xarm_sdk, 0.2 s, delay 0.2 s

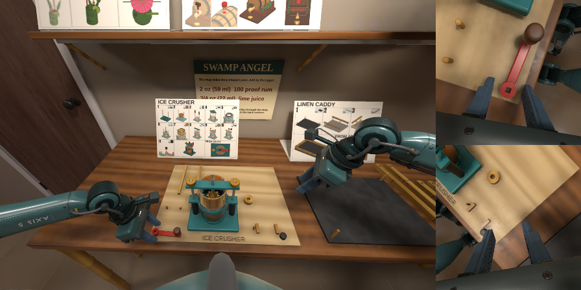R 416 -243 184, 17 30 -94, 86 -51 0, 40. L 341 211 27, 4 -34 -94, -99 -11 0, 41. Base. Camera 116 2 551, 80 2 -61, 2 -100 0
right.set_servo_cartesian([416.1, -242.9, 184.1, -179.8, -20.2, 59.3])
right.set_gripper_position(308)
left.set_servo_cartesian([341.3, 210.8, 27.2, -179.9, -20.0, -84.0])
left.set_gripper_position(313)
base.move(0.0, 0.0, 0.0)

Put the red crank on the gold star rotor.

right.set_servo_cartesian([416.1, -242.9, 184.0, -179.8, -20.2, 59.2])
left.set_servo_cartesian([341.2, 211.2, 27.2, -179.9, -20.0, -84.0])
left.set_gripper_position(4)
base.move(-0.1, -0.1, 0.0)
